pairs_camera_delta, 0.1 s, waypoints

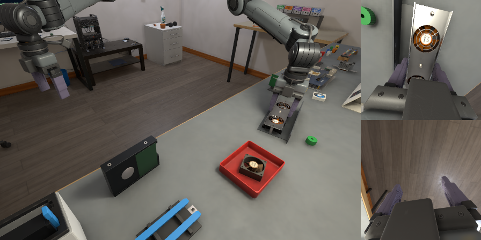R -418 -98 609, -1 80 61, -88 -30 38, 94. L 383 -39 702, -1 80 61, -81 -36 46, 58. Base. Camera 439, 1 -80 -61

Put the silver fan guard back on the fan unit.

R: position x=+0 y=+0 z=+0 | L: position x=+0 y=+2 z=+1 rotation rx=+0.1 ry=+0.0 rz=-0.2 grip=-13 | base forward=+0 left=+0 turn_left=+0.0
